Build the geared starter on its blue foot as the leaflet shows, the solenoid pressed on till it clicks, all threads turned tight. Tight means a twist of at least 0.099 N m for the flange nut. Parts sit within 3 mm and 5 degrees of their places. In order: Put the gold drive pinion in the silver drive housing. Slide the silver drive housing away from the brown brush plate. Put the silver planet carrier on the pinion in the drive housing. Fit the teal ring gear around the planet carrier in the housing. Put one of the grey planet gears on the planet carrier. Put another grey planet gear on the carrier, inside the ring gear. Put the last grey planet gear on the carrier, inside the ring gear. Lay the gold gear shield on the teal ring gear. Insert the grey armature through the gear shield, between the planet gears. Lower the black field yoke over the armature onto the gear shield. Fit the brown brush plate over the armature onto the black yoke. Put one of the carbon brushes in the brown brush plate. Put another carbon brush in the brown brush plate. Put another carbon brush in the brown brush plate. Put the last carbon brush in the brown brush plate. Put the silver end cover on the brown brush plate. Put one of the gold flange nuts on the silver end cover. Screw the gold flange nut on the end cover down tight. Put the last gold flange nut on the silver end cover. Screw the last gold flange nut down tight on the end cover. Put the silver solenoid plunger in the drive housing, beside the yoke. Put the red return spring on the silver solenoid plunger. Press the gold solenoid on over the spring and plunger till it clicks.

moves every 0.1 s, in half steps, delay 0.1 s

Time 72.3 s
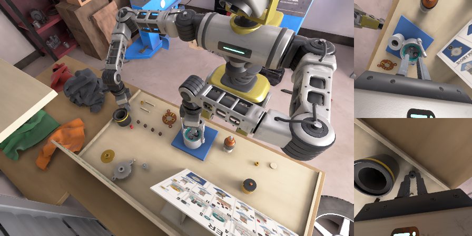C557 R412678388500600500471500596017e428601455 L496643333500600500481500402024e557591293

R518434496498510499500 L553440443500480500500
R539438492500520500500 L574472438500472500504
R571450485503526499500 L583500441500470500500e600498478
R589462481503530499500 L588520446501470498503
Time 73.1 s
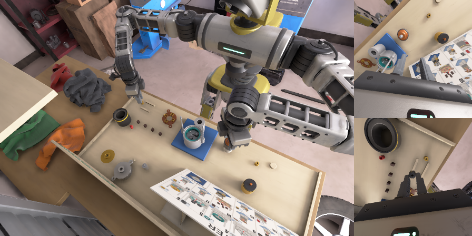C557 R439659382499600499505501600017e427601451 L528640310499600500521500402035e599593287

R596488467500532500500e474494428 L585536467501474498500
R596490464500534500500 L571526476500478500500
R595490462501534498500 L552514485500484500500
R592490458499534497500 L530504492498490499500
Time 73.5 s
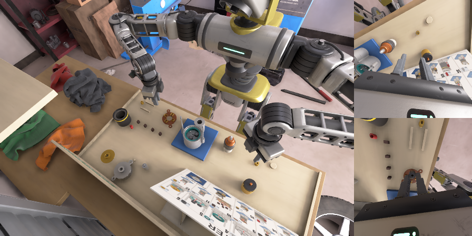C557 R461656374499600500529500596017e422600432 L545647304499600501539501408035e618597293

R590492454498532499500
R587492450498532499500e512498372
R586494445501534498500e525494370 L500500500
R579496437501534498500e535494377
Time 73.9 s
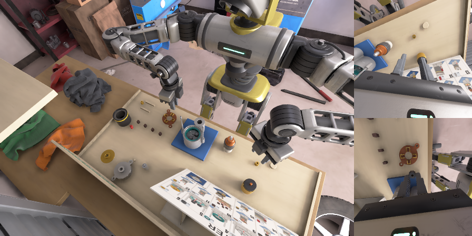C557 R480654364500600500551500586017e424600404 L548647303500600500541500409035e619597293

R571496427498532499500
R553498422498530499500
R529500420498528499500
R507504430498524499500
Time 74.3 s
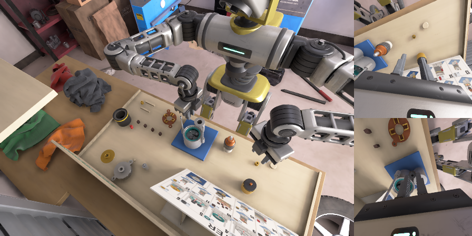C557 R494654348500600500570500572017e433600383 L548647303500600500541500409035e619597293

R491506451500518500500
R488504473500510500500
hold
R498500499
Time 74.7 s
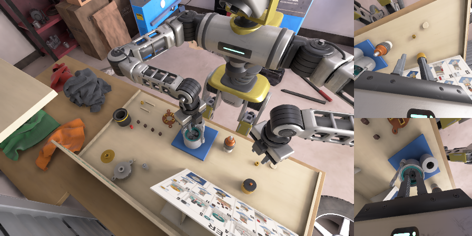C557 R493655338500600500577500563017e434601381 L548647303500600500541500409035e619597293

hold
hold
R500500500
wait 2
R499512497
R500526496
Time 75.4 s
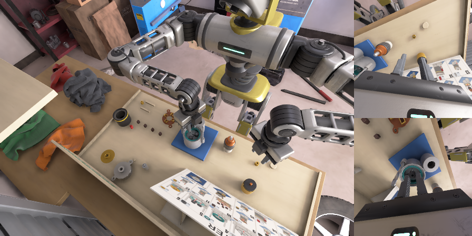C557 R492655338500600500577500563017e434601381 L548647303500600500541500409035e619597293

R502528497
R501522498
R500518500
R500514500
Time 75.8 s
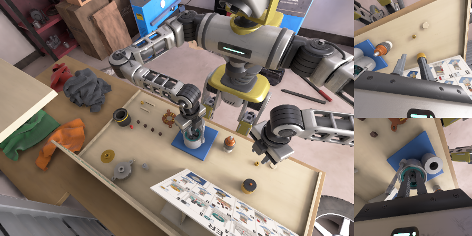C557 R493661338500600500577500563017e435604381 L548647303500600500541500409035e619597293

hold
R500502500
hold
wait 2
R500502500
